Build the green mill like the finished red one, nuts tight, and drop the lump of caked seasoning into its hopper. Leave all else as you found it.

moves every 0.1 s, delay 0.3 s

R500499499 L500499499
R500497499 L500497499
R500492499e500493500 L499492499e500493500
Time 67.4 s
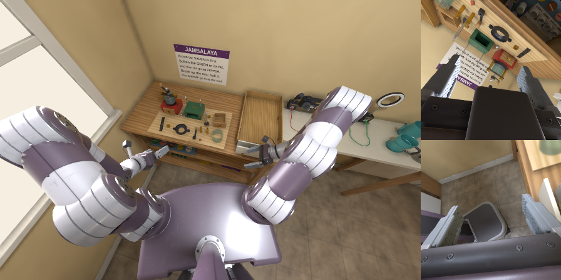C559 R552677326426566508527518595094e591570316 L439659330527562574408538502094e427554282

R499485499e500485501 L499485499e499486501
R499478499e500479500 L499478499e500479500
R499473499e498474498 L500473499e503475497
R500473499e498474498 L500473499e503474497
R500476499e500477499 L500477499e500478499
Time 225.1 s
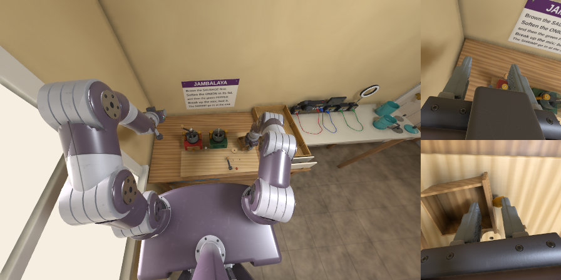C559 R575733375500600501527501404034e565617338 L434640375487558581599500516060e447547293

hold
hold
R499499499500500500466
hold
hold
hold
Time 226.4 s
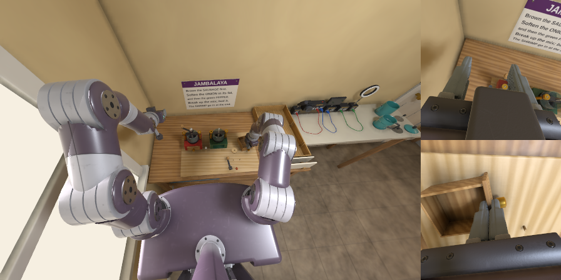C559 R575732375500600501528501404005e565615338 L434640375487558581599500516060e447547292

R474479463500504500500
R470482458499504500500
R469484457499504500500
R466487460499504501500
R462490466499504501500
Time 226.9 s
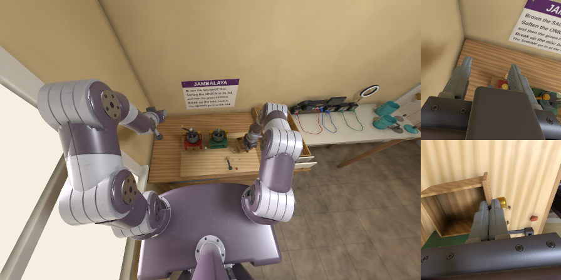C559 R566721362501600502523501403005e559597335 L434640375487558581599500516060e447547293

R457493477499505500500
R452495487500505500500
R448498493500504500500
R447501497500504501500
R454508499500504501500
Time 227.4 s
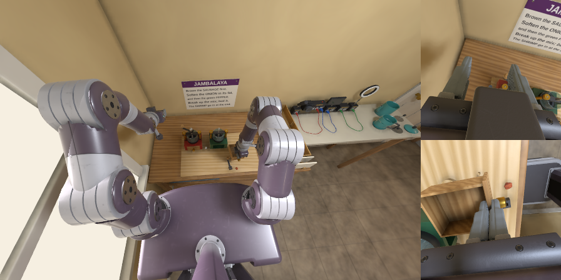C559 R546715347501600501515501401005e543590331 L434640375487558581599500516060e447547293

R463516499500504501500
R477524501500503500500
R489527503501502500500
R496525505
R498518506
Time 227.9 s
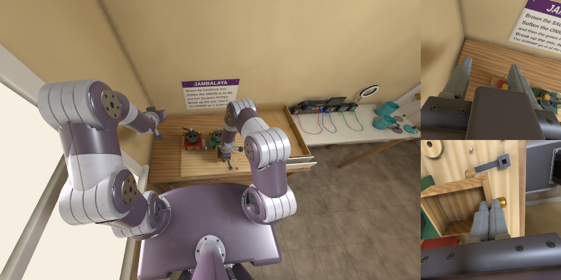C559 R523720346500600500508500400005e527596331 L434640375487558581599500516060e448547293

R499510506
R500504504
R500501502
hold
hold
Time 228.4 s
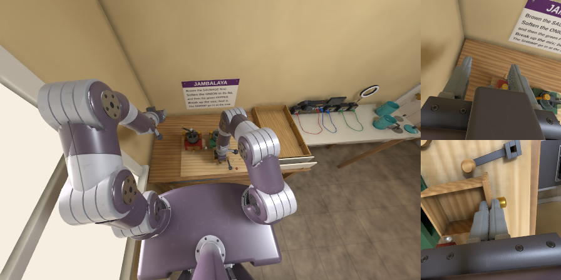C559 R521730349500600501507501400005e525605332 L434640375487558581599500516060e447547293

hold
hold
R501499499
R502499499
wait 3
R499499500500502500500
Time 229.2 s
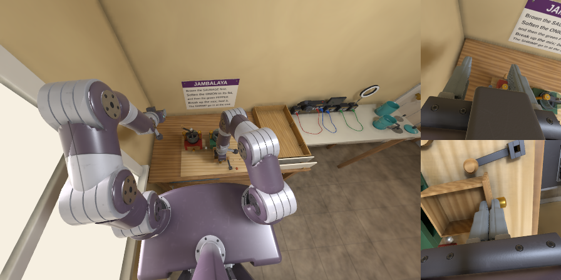C559 R521730349500600501507501400005e526605332 L434640375487558581599500516060e448547293

R498500502500504500500
R497500503500505500500
R497500503500506500500
R497500503500506501500
R498500503500504501500
R499499503501502500500
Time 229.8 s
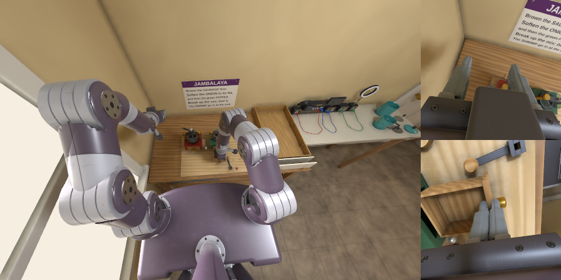C559 R520730350500600501501501400005e525606332 L434640375487558581599500516060e447547293

R499499504
R498499503
R497499502500501500500
R497499502
R498499502500499500500
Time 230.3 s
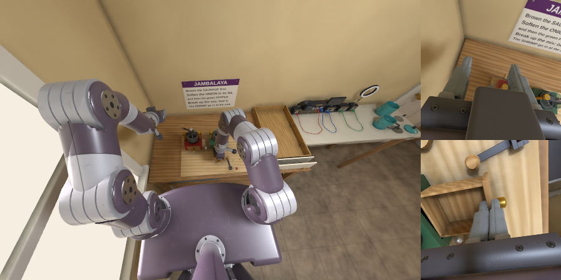C559 R519731353500600501496501400005e525607333 L434640375487558581599500516060e447547293

R500499503
R500499504
R500499504500498500500
hold
hold
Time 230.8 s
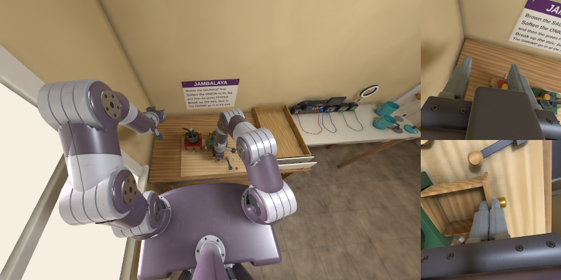C559 R518731354500600501495501400005e524607333 L434640375487558581599500516060e447547293

hold
R501499501501497501500
R503499504501495501500
R505499508501494500500
R506499511500494500500
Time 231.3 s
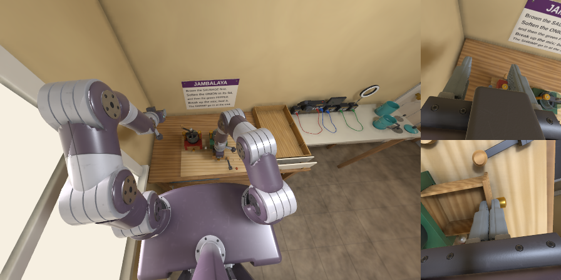C559 R519731355500600500497500400005e525607334 L434640375487558581599500516060e447547293

R504499514500496500500
R501499517
R500500515
R500500511
R500499505
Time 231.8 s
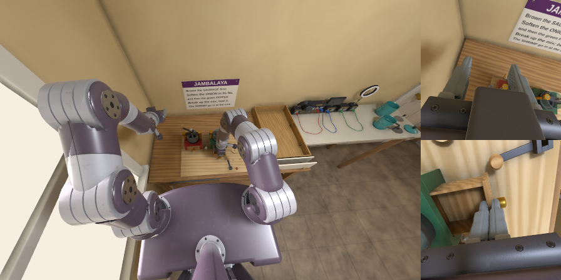C559 R521731361500600501505501400005e528609335 L434640375487558581599500516060e447547293

hold
hold
R500499499500499500515
hold
R500499499500500500500
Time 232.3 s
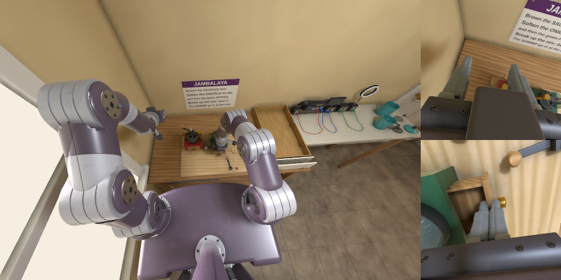C559 R521731365500600501505501400005e528610336 L434640375487558581599500516060e447547293

hold
R501497499
R501493499
R501488498500504500496
R501486494500512500500
R501488490500523500497
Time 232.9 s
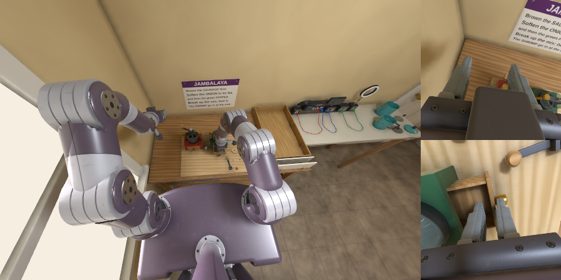C559 R521730365500600501506501400020e528609336 L434640375487558581599500516060e447547293

R501494485500534500500
R502499482500541500496
R502501481500544500500
R502504483500546500500
R501508486500545500500
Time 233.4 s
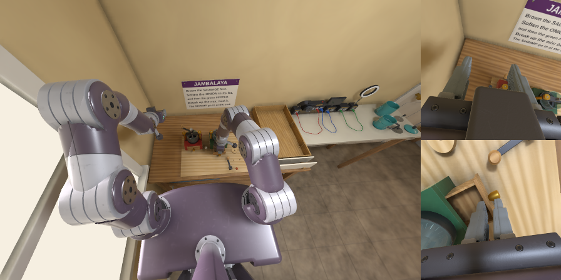C559 R521726361500600501467501406009e528604334 L434640375487558581599500516060e447547293

R501513490500545500500
R501516494500543500500
R501517500501537500503
R500515507501526500503
R499511513500516500503
